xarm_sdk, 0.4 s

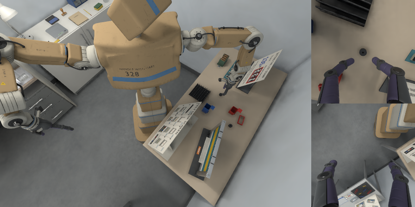R 317 -487 448, 0 0 -100, 0 100 0, 126, tips 0 -74 146, 0 74 147. L 77 610 80, -1 0 -100, -89 46 1, 44, tips 0 31 146, 0 -30 147. Base. Camera 575 18 1149, -41 2 -91, 16 99 -5
right.set_servo_cartesian([316.5, -487.3, 447.6, 180.0, -0.1, 180.0])
right.set_gripper_position(850)
right.move_thumb(0.0, -74.4, 146.1)
right.move_index(0.0, 73.6, 146.7)
left.set_servo_cartesian([76.6, 609.7, 80.2, 179.6, -0.3, -117.4])
left.set_gripper_position(296)
left.move_thumb(0.0, 30.5, 146.3)
left.move_index(0.0, -29.9, 146.7)
base.move(0.0, 0.0, 0.0)

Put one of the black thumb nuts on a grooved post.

right.set_servo_cartesian([316.5, -487.2, 447.6, 179.9, -0.1, 180.0])
left.set_servo_cartesian([77.2, 609.7, 58.0, 180.0, -0.2, -110.1])
left.set_gripper_position(297)
left.move_thumb(0.0, 30.5, 146.5)
left.move_index(0.0, -29.7, 146.8)
